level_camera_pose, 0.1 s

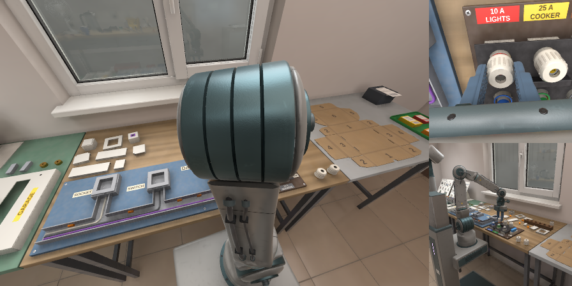R 122 479 393, 2 100 -8, 96 0 27, 33. Base. Camera 550, 0 70 71, 100 0 0
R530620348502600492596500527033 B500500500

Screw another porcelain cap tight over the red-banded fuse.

R531620348502600491597500526043
